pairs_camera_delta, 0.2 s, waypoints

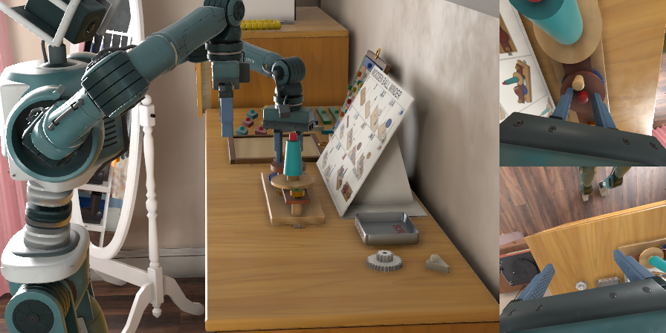R -44 -82 1558, 2 96 28, -6 -28 96, 110. L 92 -20 1974, 2 96 29, -93 -10 36, 36. Base. Camera 1660, -1 -96 -28

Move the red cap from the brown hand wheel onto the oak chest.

R: position x=+0 y=+0 z=+0 | L: position x=+0 y=+0 z=+0 grip=-36 | base forward=+0 left=+0 turn_left=+0.0
